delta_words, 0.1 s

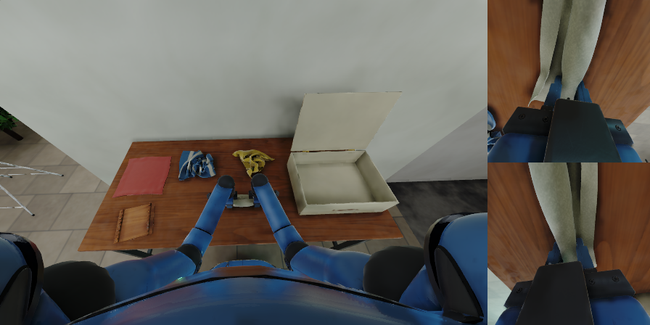R 71 858 363, 0 100 0, -4 0 100, 30. L -79 857 357, 0 100 0, 4 0 -100, 28. Base. Camera 874, 0 80 60, 100 0 0

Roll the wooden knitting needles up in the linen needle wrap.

R near 2 tipaway 0 close 2 L near 2 tipaway 0 close 1 B500500500
